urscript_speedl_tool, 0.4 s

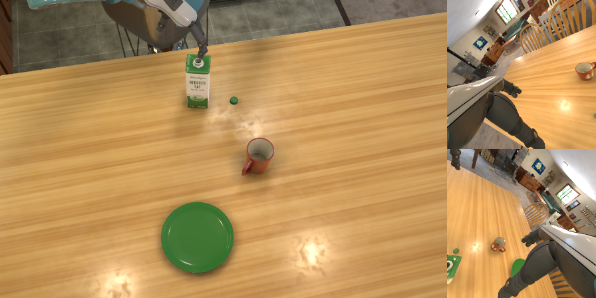R -55 817 717, 0 100 0, 85 0 -53, 96, tips 15 -12 123, 21 106 124, 4 106 125. L 188 850 959, 0 100 0, -85 0 53, 96, tips 15 12 123, 21 -106 124, 4 -106 125. Camera 1246, 4 88 47, 100 -5 0

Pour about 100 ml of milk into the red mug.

speedl(in_tool([0.013, 0.003, 0.086, 0.06, 0.30, -0.14]), a=5) # right
rq_move(0) # right
set_thumb([0.000, 0.005, 0.002]) # right
set_index([0.000, -0.005, 0.002]) # right
set_middle([0.000, -0.005, 0.000]) # right
speedl(in_tool([0.000, 0.000, 0.000, 0.00, 0.00, 0.00]), a=5) # left
rq_move(0) # left
set_thumb([0.000, 0.000, 0.000]) # left
set_index([0.000, 0.000, 0.000]) # left
set_middle([0.000, 0.000, 0.000]) # left
